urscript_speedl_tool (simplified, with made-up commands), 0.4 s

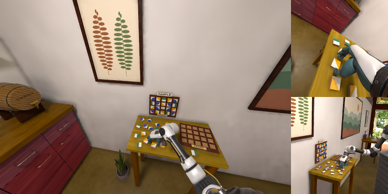R 65 694 458, -1 100 0, -92 -1 40, 40, tips 15 20 124, 23 75 125, 6 76 125, -10 40 65, -22 39 59. Base. Camera 730, 0 52 86, 100 0 0

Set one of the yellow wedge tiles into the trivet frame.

speedl(in_tool([-0.002, 0.001, 0.037, 0.00, 0.00, 0.00]), a=5)
rq_move(136)
set_thumb([0.000, -0.019, 0.002])
set_index([0.000, 0.009, 0.002])
set_middle([0.002, 0.007, 0.002])
set_ring([0.000, 0.000, 0.004])
set_little([-0.001, 0.000, 0.004])
set_base([0.000, 0.000, 0.000])
